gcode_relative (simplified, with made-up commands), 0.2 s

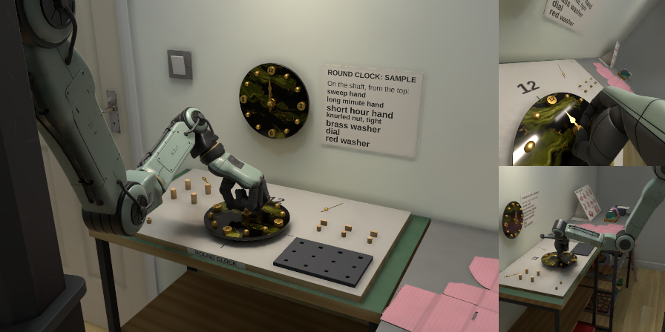R 587 -175 906, 0 -4 -100, -3 -100 4, 0, tips 22 41 128, 25 66 131, 8 52 82, -14 50 73. Base. Camera -572 -467 1517, 90 22 -38, 23 -97 -2

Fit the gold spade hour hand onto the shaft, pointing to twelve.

G91 G1 X-0.3 Y0.3 Z-0.7
M100 (thumb) 0.0 1.1 -0.9
M100 (index) 0.5 -0.6 -1.0
M100 (middle) 0.0 0.9 -2.2
M100 (ring) 0.0 0.0 -1.6
